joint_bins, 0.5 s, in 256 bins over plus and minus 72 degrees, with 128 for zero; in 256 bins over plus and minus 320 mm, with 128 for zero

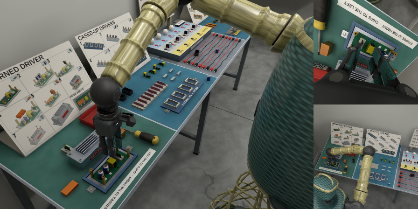R joints 105 4 66 102 -78 -65 83, 594 223 84, 0 1 -100, -16 99 1, 32. Torso joints 637. Base. Camera 197 647 726, 37 -69 -62, -87 -49 3

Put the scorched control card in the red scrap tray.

128 130 125 132 126 131 144 73 128 128 128 128
